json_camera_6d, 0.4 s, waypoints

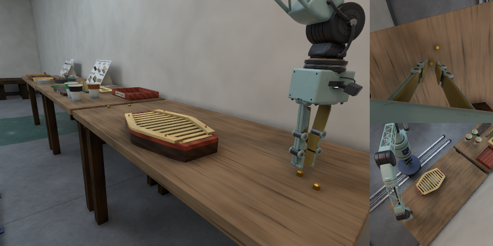R 331 97 592, -4 96 29, -94 7 -34, 28. Camera 307, 4 -96 -29
{"arm": {"position": [0.331, 0.097, 0.592], "rotation": [0.348, 0.287, -0.892, -0.937, 0.067, -0.344], "gripper": 0.028}}

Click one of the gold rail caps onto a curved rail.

{"arm": {"position": [0.329, 0.128, 0.602], "rotation": [0.348, 0.287, -0.893, -0.937, 0.068, -0.344], "gripper": 0.028}}
